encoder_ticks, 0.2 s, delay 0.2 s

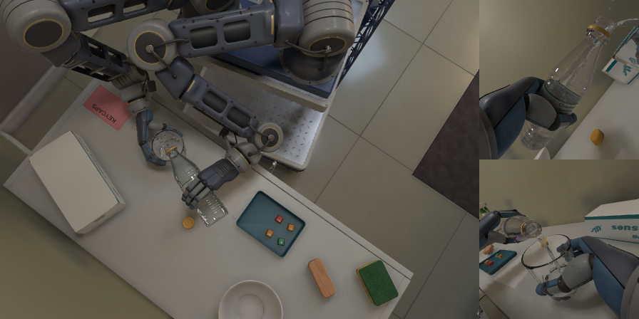R joints 36 61 3 140 109 75 -126, 542 -109 51, 12 92 -38, 99 -13 0, 69, tips 12 -2 104, 18 80 105, 3 80 105, -10 79 102. L joints -65 89 -53 144 23 -108 62, 631 4 103, 74 -30 -60, -51 32 -80, 38, tips 14 -16 104, 17 -67 105, 3 -65 106, -10 -69 102. Torso joints 543. Camera 688 136 1025, -19 -7 -98, -38 92 1
2458,2745,2082,3639,3284,2906,616,69,12,-2,104,18,80,105,3,80,105,-10,79,102,1310,3057,1441,3681,2309,814,2756,38,14,-16,104,17,-67,105,3,-65,106,-10,-69,102,543

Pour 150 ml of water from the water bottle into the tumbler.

2458,2746,2082,3639,3283,2906,616,54,13,29,102,18,63,106,4,72,105,-11,74,102,1300,3058,1431,3687,2311,818,2740,22,15,-45,95,17,-58,105,4,-50,103,-10,-65,102,543
